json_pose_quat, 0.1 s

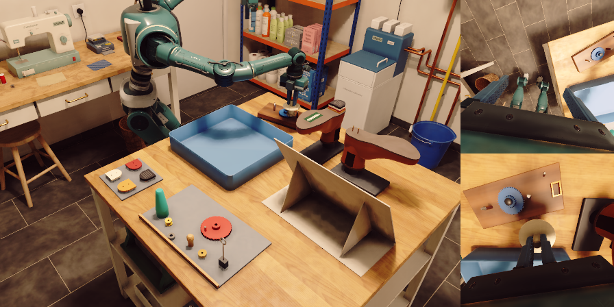R 592 -396 151, 0 -1 -100, 70 -71 1, 15. L 505 35 374, 0 0 -100, 0 -100 0, 110. Base. Camera 34 -1804 985, 16 79 -60, 98 -20 0
{"right": {"position": [0.592, -0.396, 0.151], "rotation": [0.005, 0.924, 0.381, 0.000], "gripper": 0.015}, "left": {"position": [0.505, 0.035, 0.374], "rotation": [0.000, -1.000, 0.000, 0.000], "gripper": 0.110}, "base": [0.000, 0.000, 0.000]}

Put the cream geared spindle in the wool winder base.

{"right": {"position": [0.592, -0.395, 0.150], "rotation": [0.004, 0.924, 0.382, 0.000], "gripper": 0.000}, "base": [0.001, 0.001, 0.000]}
